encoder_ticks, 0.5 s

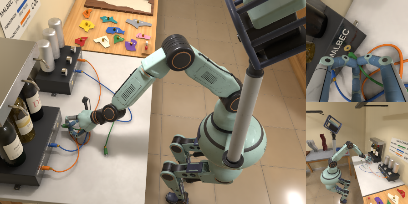R joints -32 37 100 48 -26 134, 595 323 819, 77 17 -62, -57 -26 -78, 3, tips 0 -8 129, 9 3 134, -10 3 134. Torso joints 161. Base. Camera 122 913 1831, 13 -65 -75, -94 -33 12
1678,2464,3185,2597,1757,3578,3,0,-8,129,9,3,134,-10,3,134,161,0,0,2048

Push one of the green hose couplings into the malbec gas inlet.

1674,2471,3135,2789,1779,3410,0,0,-7,129,-2,-1,126,2,-1,126,161,0,0,2048
